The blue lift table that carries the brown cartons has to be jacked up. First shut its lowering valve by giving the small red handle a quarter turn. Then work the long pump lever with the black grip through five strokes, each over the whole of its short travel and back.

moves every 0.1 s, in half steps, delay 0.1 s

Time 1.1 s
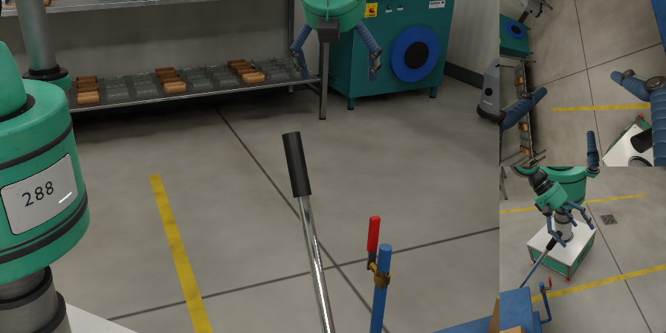C527 R542561479521577560572529437128e442407442

hold
R500500500495496495500
R500500498485490488497
R500504498472480480500
R503510496461474473500
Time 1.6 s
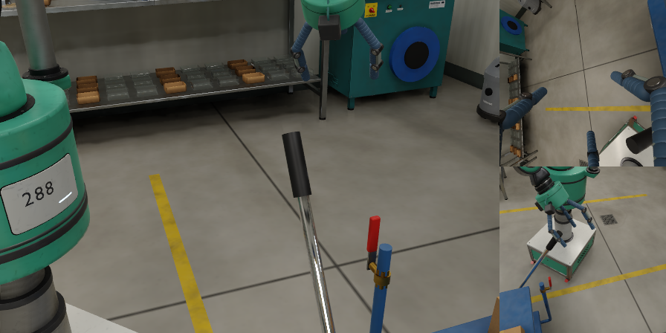C527 R542561479522579557575523438128e441407442

R505522493453468472488
R506536489449466475472
R512556485448462479500
R516576484449458487482
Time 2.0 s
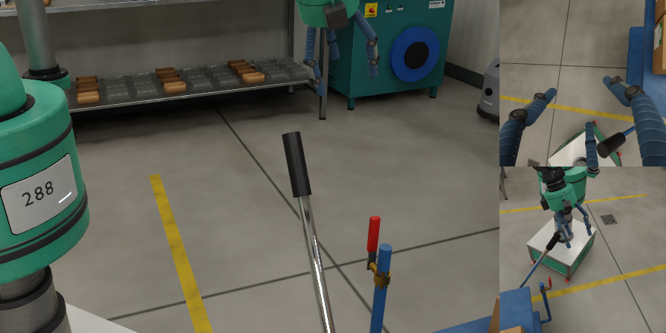C527 R543567477528590533590487458097e437405448

R518594482454454496500
R523606481459450505489
R519606480464446509500
R518602482466444516500
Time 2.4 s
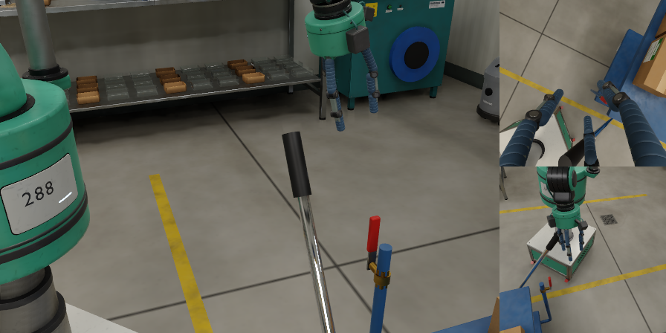C527 R547587473521597513598479498075e452412454

R516592484465444518500
R516584486465446520500
R512572485465446520500
R512564487463448519500
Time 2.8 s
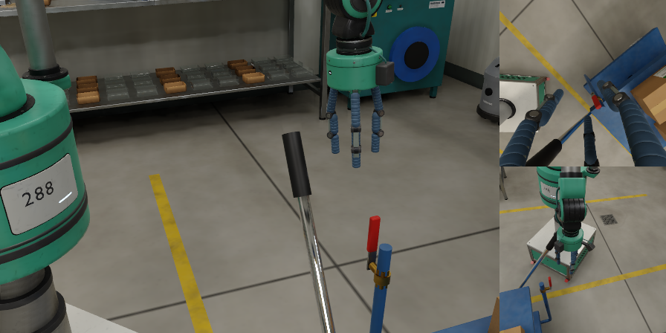C527 R551606470506600494592497540075e471426461

R510554487461450521500
R509548489459452521500
R509540489457454523500
R508534489454456524500
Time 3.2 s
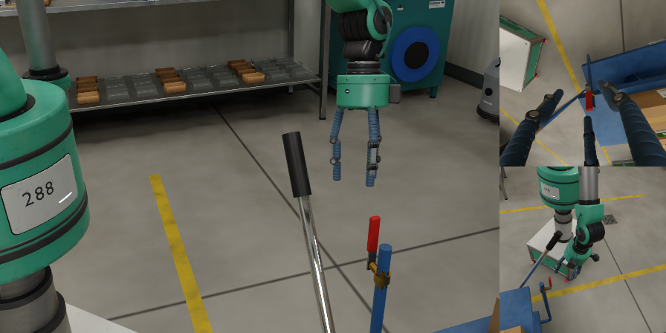C527 R553616468498596471573521565075e483440471

R508528489454458528500
R504524488453460532500
R502520488455462534500
R500518486457464537500
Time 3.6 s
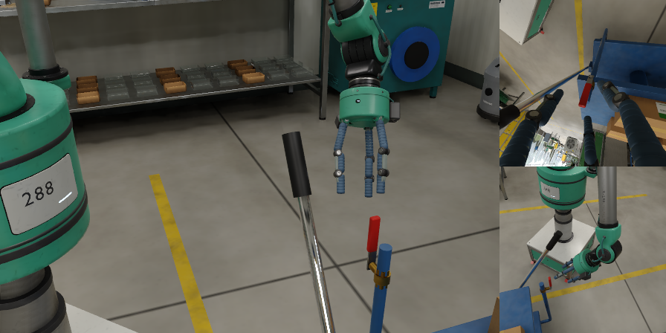C527 R554622466493581441544555571075e491457485

R500514484458466541500
R500516484458468545500
R500518482462470547500
R499520478465472550500
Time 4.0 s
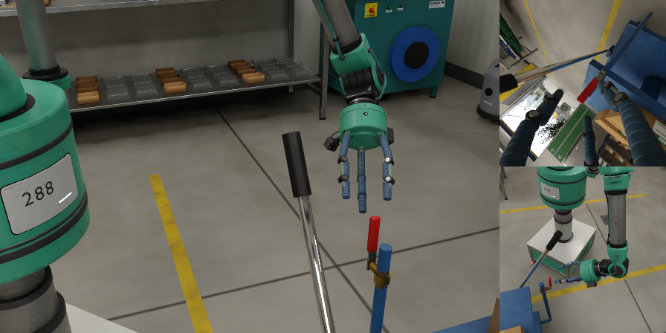C527 R555627462490554416501584554075e498477495

R500524472469476550500
R498532467473480549500
R500534468480484542500
R500530472486488528500
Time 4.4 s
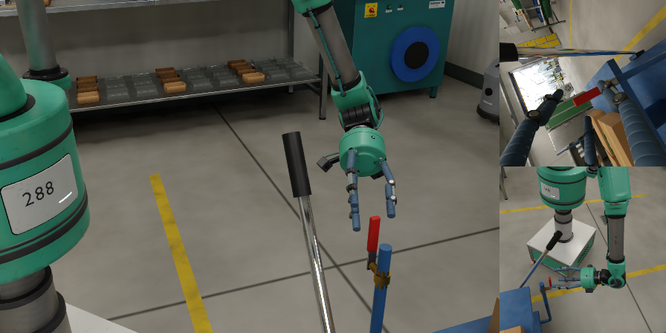C527 R555632456489532406463586534075e503496500

R501520480492494515500
R499510490497498506500
R500500498
hold
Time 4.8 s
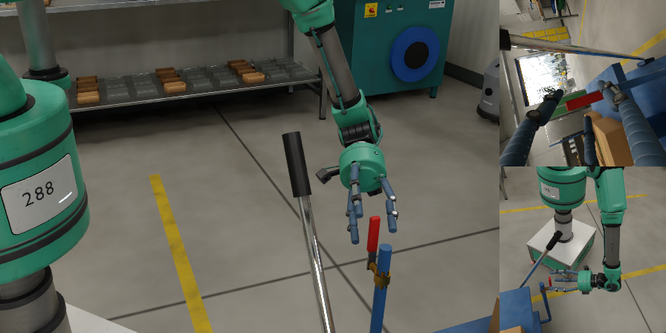C527 R556636453490527404453584528075e505505499

R500500502500500500483
R499504490
R498512471500498500471
R497514461
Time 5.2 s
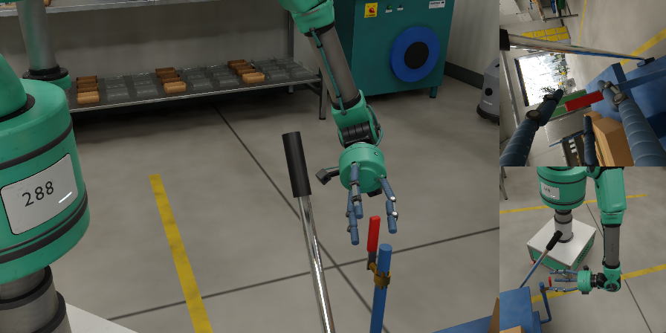C527 R555636452490527404453584528075e505505499

R496512467
R499506480
hold
hold
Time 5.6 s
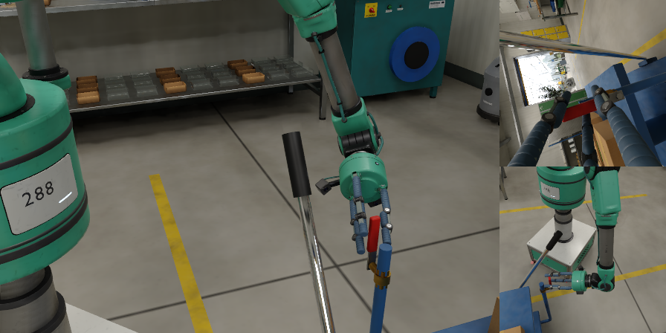C527 R555639446491527404453584528046e506506495

R500500500500500500460
R500500500500500500460
R498500500500500500460
R498498500500500500460
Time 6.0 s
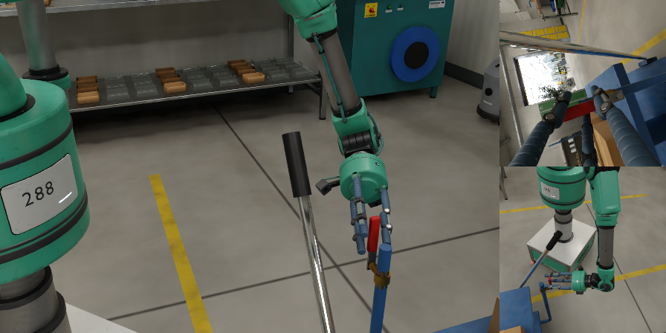C527 R555639446491527404453584528036e506506495

R498498500500500500490
R498498500500500500490
R496500499500502498490
R490500499504502488500
R482502496507502477500
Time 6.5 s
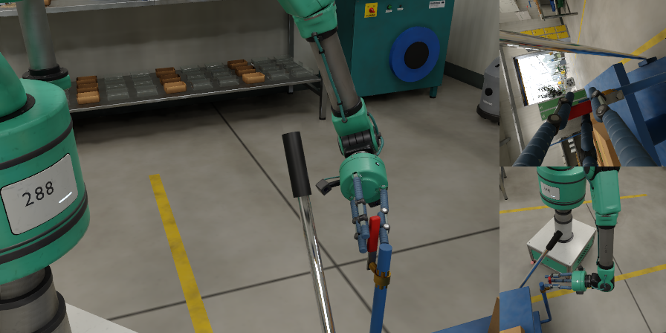C527 R555639446491527404453584528034e506506495

R473506492511502465500
R467508490513502459500
R465512489511504459500
R461514489512508457490
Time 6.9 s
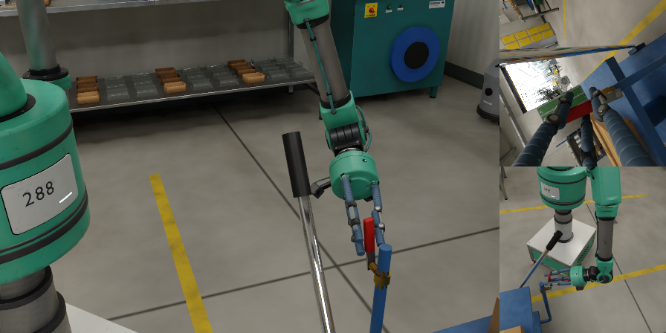C527 R553640445501536407470589534037e504498495

R455518486514510457490
R454520484514510457490
R463522487513506459490
R467524490513506459490
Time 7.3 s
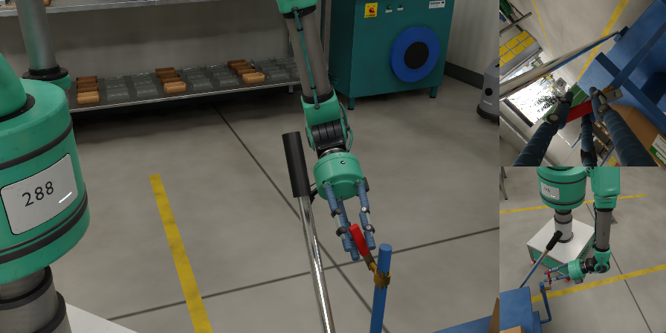C527 R548642444511543410498590543036e500491494

R467526490513504461490
R471528490513504461500
R473530490513504463500
R475532491513504463500
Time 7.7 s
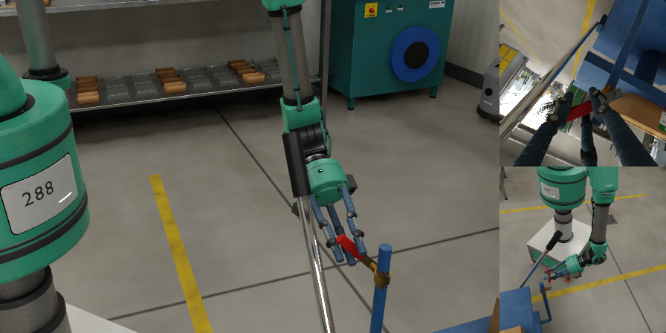C527 R545646443523546414523583551035e497488493

R477534491515504462500
R479536493515502462500
R483536494515502464500
R485536494513502463500
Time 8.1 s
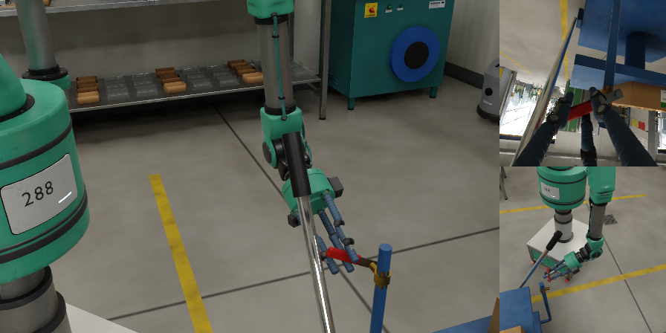C527 R542650442536546419544569558035e495490493

R488536496513502463500
R490536497515502464500
R492536497515502464500
R494534497514502468500
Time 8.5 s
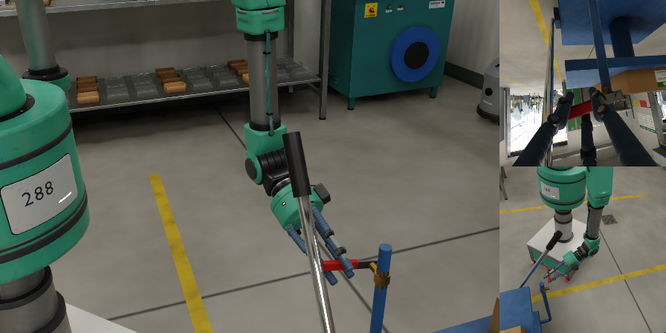C527 R542655442548541422560549563034e493497493

R496530499512502473500
R496526499511502481500
R496520499508502489500
hold
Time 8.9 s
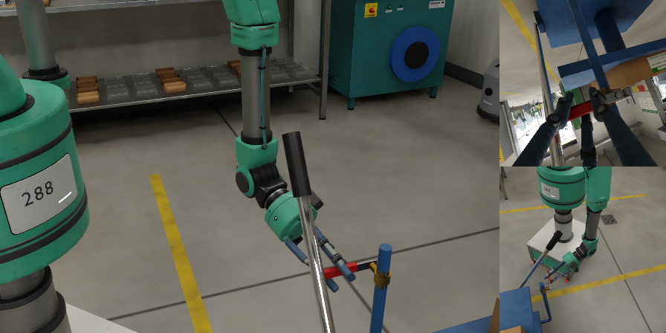C527 R542658442555536424568534565035e492504493

hold
R494518497504500501529
Re515510506
hold
hold
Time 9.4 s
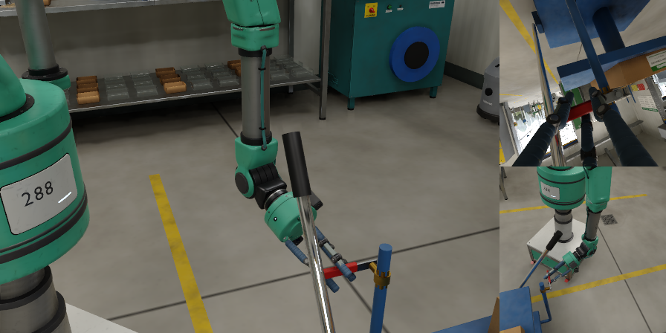C527 R542658442555536424568533565035e492504494

hold
hold
hold
hold
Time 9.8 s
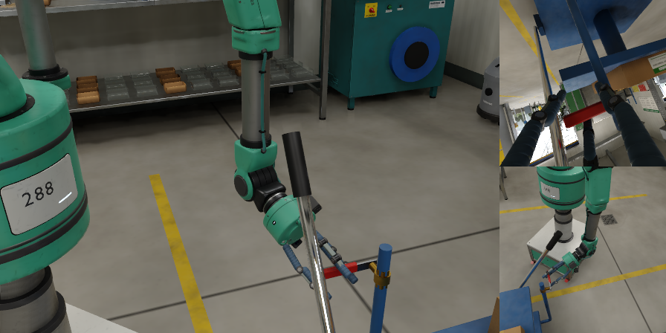C527 R541660441555537425568532565064e493506494

R496496501
R477490505503500504500
R454482510505500511500
R428470513508500517500
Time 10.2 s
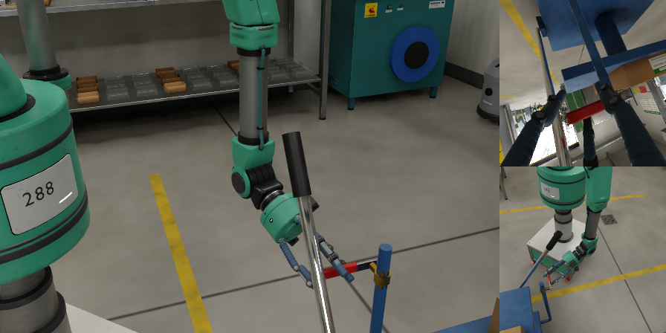C527 R538659442554539425567533566064e492504494

R410464510511500522500
R401456503513500524500
R402450493515502524500
R408440482517504526500
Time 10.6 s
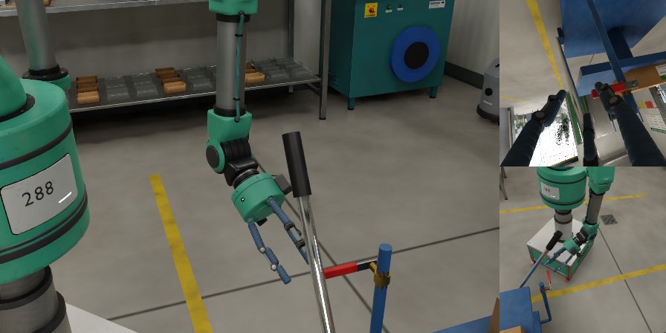C527 R520651444548553430561537570064e485487496

R413432474521506527503
R428426466525508525500
R440420462527508524514
R455412458532510520500
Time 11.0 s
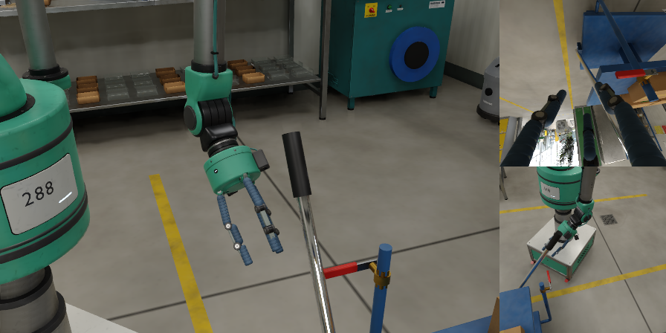C527 R503637439535571439557536574064e476461486

R469406458538512517526
R487404460543512514500
R500406466545510508510
R515410476550510502500
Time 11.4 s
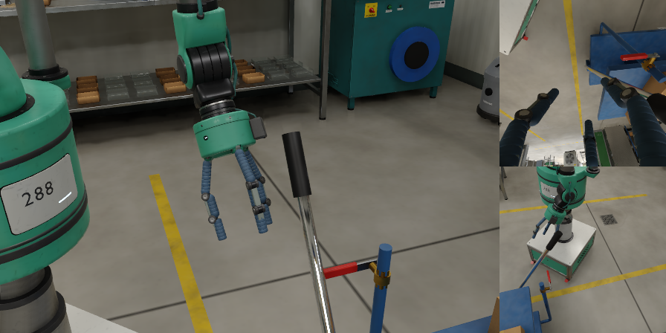C527 R498618431524588459559520578094e461430461

R526414483553510497500
R535430494549508492500e437436423
R534448504542506489500
R527466510536504491500
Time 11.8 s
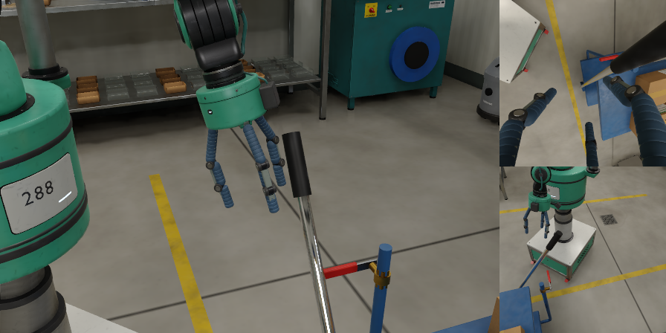C527 R503602428526596491563490577099e443411441

R528470514532502490500
R539476529538500485500
R558486554547498478500e475542475
R563498571548498476500
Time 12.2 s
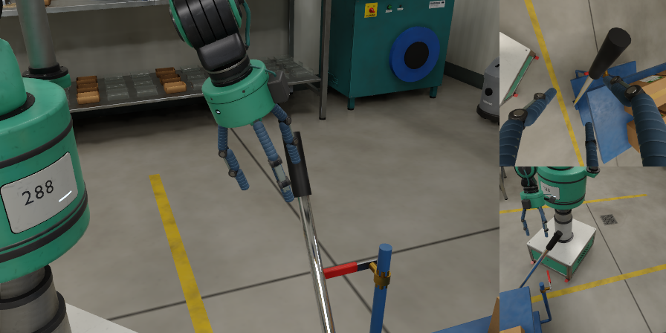C527 R510597433534593516562465570099e431412435

R561516573539498479500
R542520564526498485500
R524520548515498490500
R516516528
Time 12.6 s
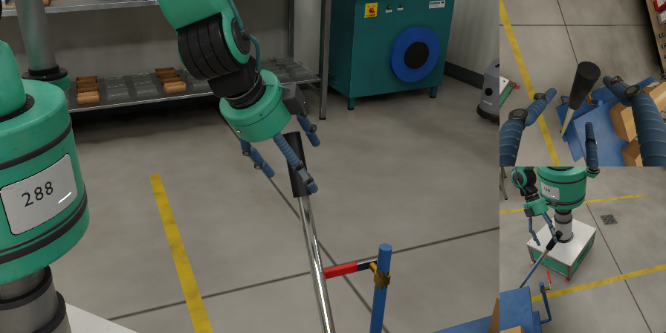C527 R521600447544582537556442560099e435423433

hold
Re492510501
R500502500
hold
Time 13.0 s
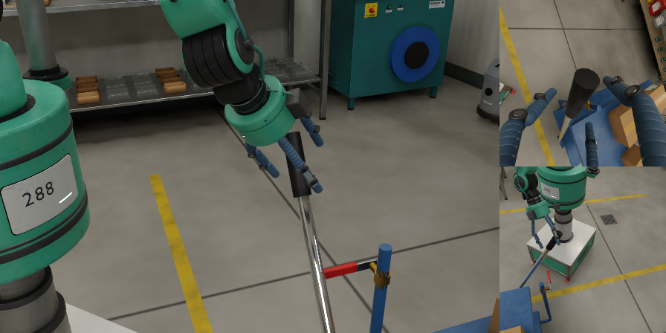C527 R522601449545580539554440559099e436426433

hold
hold
R499506504500500500460
R501510508500500500460
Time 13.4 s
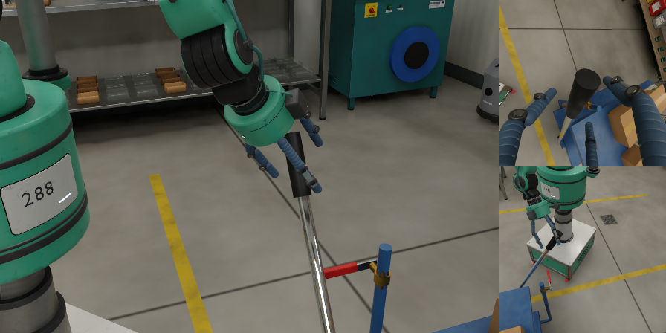C527 R522601450545580539554440559099e436426433

R499508506500500500460
R500502502
hold
R500500500500500500460
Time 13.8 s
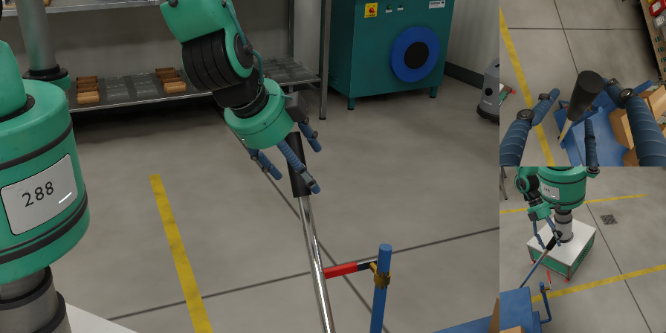C527 R522603451545580539554440559077e437427434

R500500500500500500460
R500500500500500500460
R500500500500500500460
R496502501500500500460
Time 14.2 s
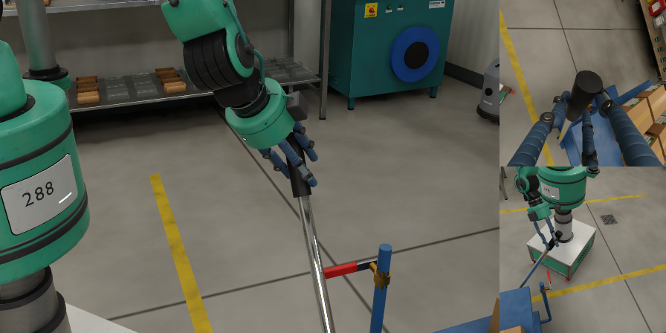C527 R522602451546580539554440559048e437427434

R496502501500500500490
R495504505500500500490
R489518525496500497490
R481536552492500497500
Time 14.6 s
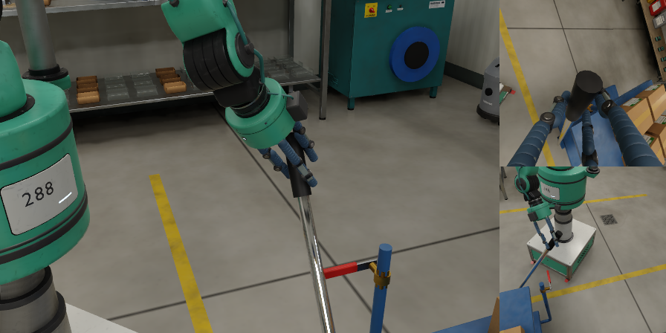C527 R522603451546580539554440559047e437427434

R472556579488500496500
R468566591486498496500
R467574597486498496500
R466576594488496496500
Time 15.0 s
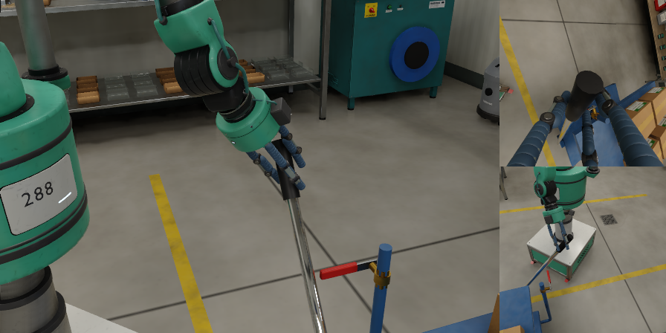C527 R518613466549582531553444564048e431435443

R469572587490496499500
R469570581490496499500e500552544
R472566575492496499500
R472566573494496499500e548534551
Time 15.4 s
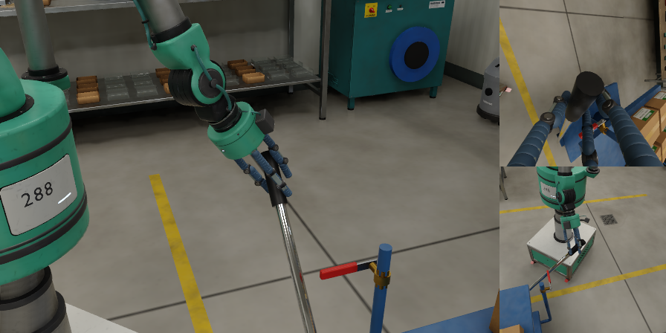C527 R513627481552583522552449569047e421449453

R473566569494496499500e565530559
R471574571490496499500e563536571
R468582575490496499500
R471578569490496499500
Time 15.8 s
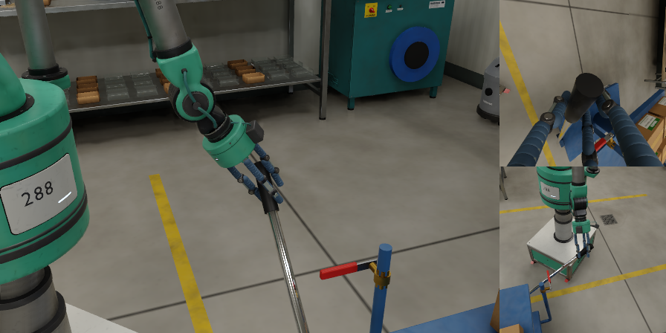C527 R509640494554583517551453572047e430456464

R475564555494496501500
R481542534498496502500
R486524518500496502500
hold
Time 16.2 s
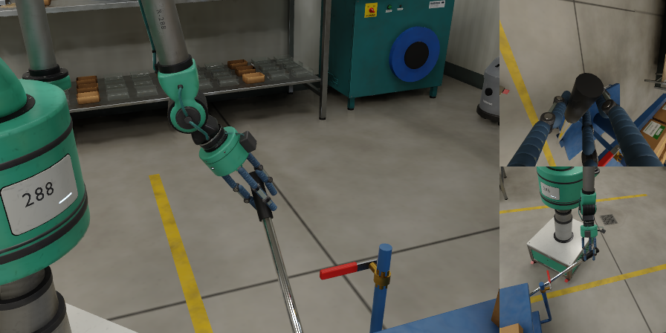C527 R507649502555583512550456575047e437465477

hold
R496486487506498503500
R502460466509498505500
R509438445511498506500
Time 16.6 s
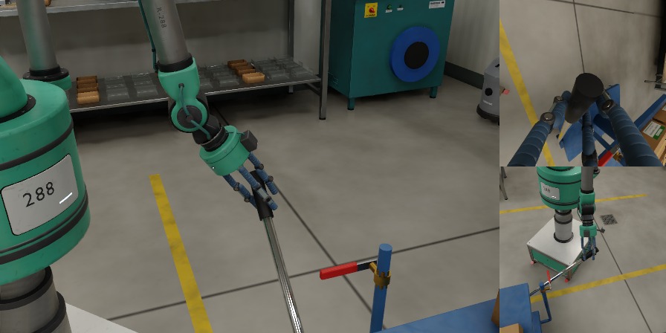C527 R508646500554583515549455574047e436464475

R510432437513500506500
R513428429513500506500
R514430427511500506500
R516432425511500506500
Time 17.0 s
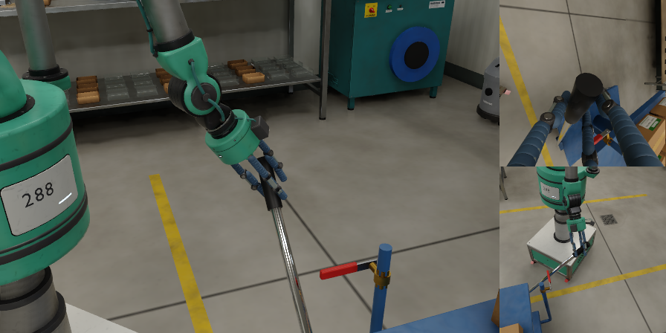C527 R512630485551582524550449570047e429452459

R516434421511502506500
R517436419511502506500
R517440417511500506500
R517442417511500506500
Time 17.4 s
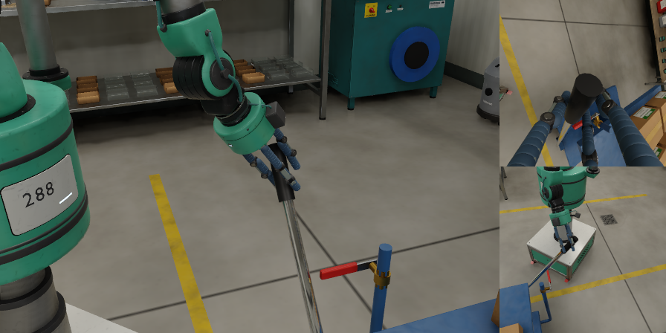C527 R518614468549581532552443564047e437436447

R516448421509500505500
R512462437508500503500
R506476456506500503500
R490506501500500502500
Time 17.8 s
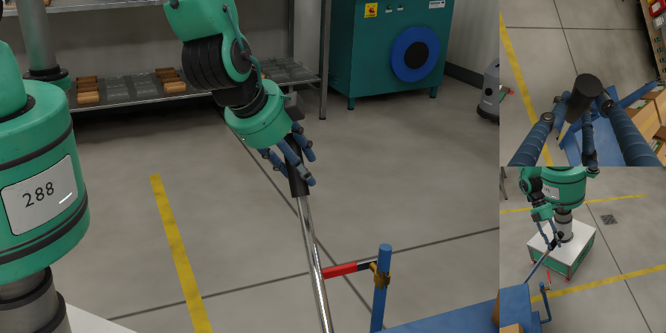C527 R523603452546580539554440559047e444425434

R478534544492502499500
R468558575488500498500e513532554
R464570590486500498500
R462576594486498498500
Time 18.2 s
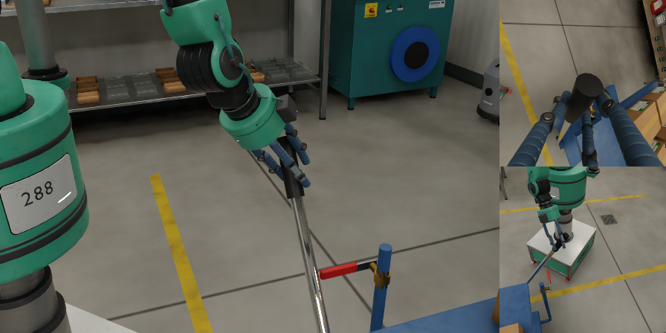C527 R520609461549581534553442562047e444428438

R462580594486498498500
R462582594486498498500
R462584590488496498500
R462588590488496498500
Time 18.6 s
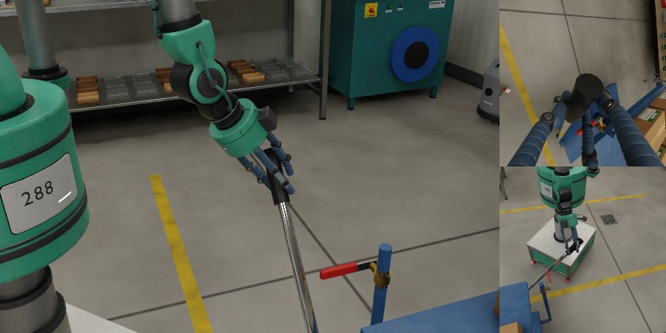C527 R514624479552582524552448568047e439440454

R462590588488496498500
R465590584490496499500
R465588580490496499500
R469576567494496501500
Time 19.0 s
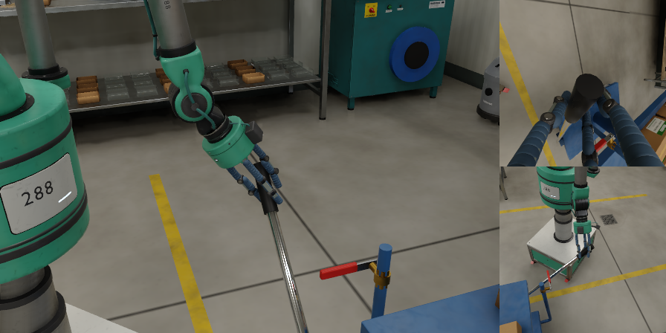C527 R509641495554583515551454573047e440454469

R476556547496496501500e522544551
R486514512504496503500
R497474477509496505500
R507440448515496506500
